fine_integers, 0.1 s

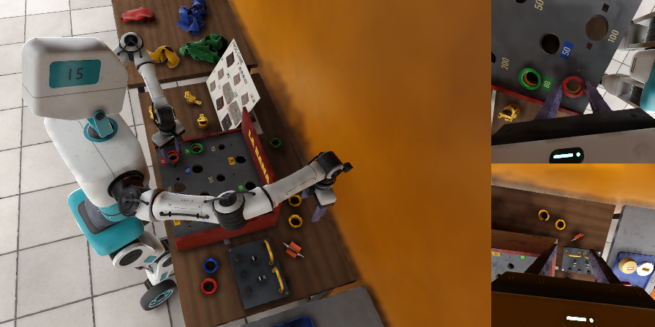R 519 -534 322, 0 0 -100, -35 -94 0, 80. L 304 43 131, 0 0 -100, -99 -17 0, 57. Base. Camera -45 -801 1400, 38 41 -83, 79 -61 6
51906,-53406,32195,30910,-5536,58,7987,30362,4328,13062,24037,-20200,-19,5666,0,0,0

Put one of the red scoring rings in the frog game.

51901,-53408,32201,30912,-5538,60,7987,30361,4329,12262,24027,-20216,8,4668,-12,-1,-1
